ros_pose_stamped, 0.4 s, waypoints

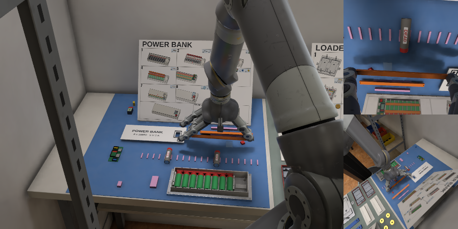R 597 -267 54, 15 -15 -98, 71 70 1, 152, tips 0 -99 173, 30 123 158, 0 102 172, -30 125 157. Base. Camera -150 449 860, 67 -47 -57, -61 -79 -5
pose: {position: {x: 0.5973, y: -0.2670, z: 0.0536}, orientation: {x: 0.385, y: 0.916, z: -0.038, w: 0.100}}
gripper: {position: 0.1523}
thumb: {thumb_x: 0.0000, thumb_y: -0.0994, thumb_z: 0.1727}
index: {index_x: 0.0303, index_y: 0.1235, index_z: 0.1582}
middle: {middle_x: 0.0000, middle_y: 0.1021, middle_z: 0.1723}
ring: {ring_x: -0.0303, ring_y: 0.1248, ring_z: 0.1566}
base: {forward: 0.0000, left: 0.0000, turn_left: 0.000}

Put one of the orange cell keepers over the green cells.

pose: {position: {x: 0.5406, y: -0.1760, z: 0.0539}, orientation: {x: 0.386, y: 0.916, z: -0.033, w: 0.099}}
thumb: {thumb_x: 0.0000, thumb_y: -0.0926, thumb_z: 0.1761}
index: {index_x: 0.0303, index_y: 0.1250, index_z: 0.1574}
middle: {middle_x: 0.0000, middle_y: 0.0929, middle_z: 0.1767}
ring: {ring_x: -0.0303, ring_y: 0.1246, ring_z: 0.1572}
